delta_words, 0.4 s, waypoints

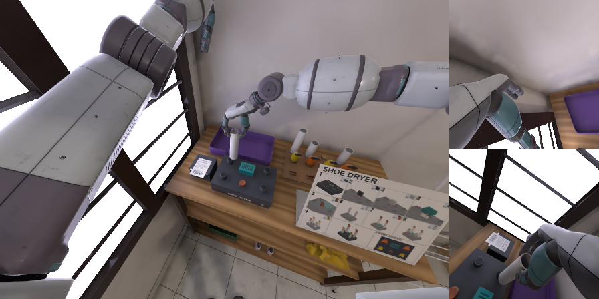R 47 439 525, 0 100 0, -93 0 36, 33, tips 22 31 153, 34 84 154, 8 84 154. L -90 163 788, -21 94 -28, 9 -26 -96, 119, tips 21 14 152, 30 -130 154, 6 -130 154. Base. Camera 712, 0 72 69, 100 0 0

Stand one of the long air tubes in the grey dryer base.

R left 15 down 6 near 1 tipaway 0 close 15t502520495i499489497m500491497 L right 1 tipaway 0t500500500 B500500500
